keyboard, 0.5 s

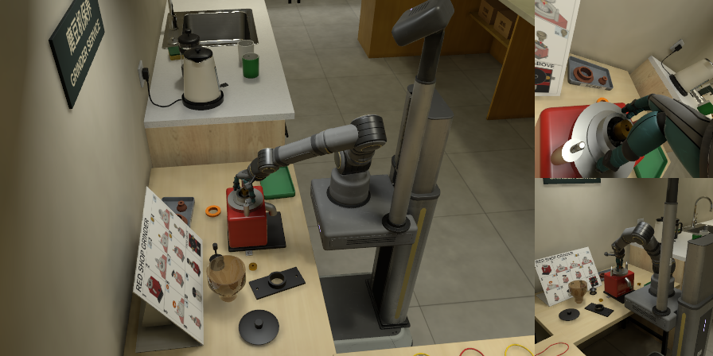R -89 1066 1264, -1 100 0, -65 0 76, 76, tips 13 -5 105, 20 84 106, 6 83 106. Base. Camera 1252, -1 62 78, 100 1 0

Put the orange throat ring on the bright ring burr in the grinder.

> a4 r50 w2 q3 x2 middle 0 -1 0
